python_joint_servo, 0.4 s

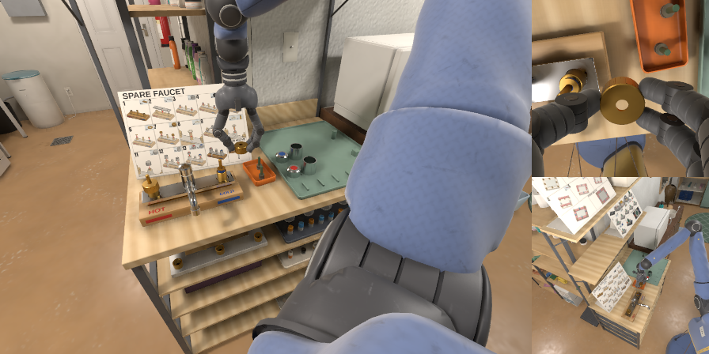R joints 0 134 -4 125 -59 32 -92, 509 -549 169, -1 0 -100, -71 -70 1, 31, tips 0 -28 176, 15 26 178, -15 25 178. Torso joints 551. Base. Head -56 37. Camera 101 -80 521, 44 -66 -61, -83 -56 0
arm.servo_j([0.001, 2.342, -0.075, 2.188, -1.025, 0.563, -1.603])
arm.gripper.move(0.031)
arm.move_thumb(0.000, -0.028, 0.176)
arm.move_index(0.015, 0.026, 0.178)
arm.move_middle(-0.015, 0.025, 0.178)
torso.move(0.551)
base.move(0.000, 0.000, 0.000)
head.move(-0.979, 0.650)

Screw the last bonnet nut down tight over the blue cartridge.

arm.servo_j([-0.113, 2.339, 0.093, 2.188, -1.025, 0.557, -1.692])
arm.gripper.move(0.016)
arm.move_thumb(0.000, -0.013, 0.172)
arm.move_index(0.015, 0.013, 0.174)
arm.move_middle(-0.015, 0.016, 0.175)
torso.move(0.550)
